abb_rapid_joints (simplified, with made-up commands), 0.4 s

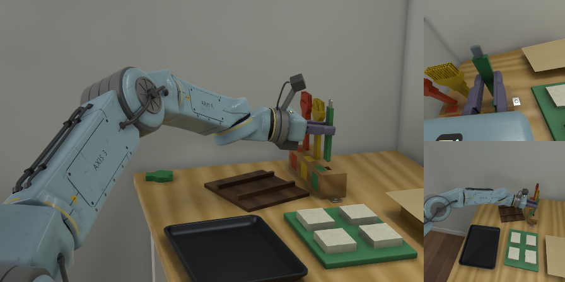R joints -12 69 -30 51 -85 50 -78, 860 -150 134, 56 -81 -16, -83 -56 -1, 18. Torso joints 454. Camera -421 -431 528, 88 36 -31, 37 -93 -1
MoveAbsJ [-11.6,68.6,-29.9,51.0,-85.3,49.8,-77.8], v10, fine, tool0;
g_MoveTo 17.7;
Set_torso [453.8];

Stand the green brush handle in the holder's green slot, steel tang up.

MoveAbsJ [-12.0,69.0,-30.8,52.1,-86.6,48.7,-75.5], v20, fine, tool0;
g_MoveTo 0.3;
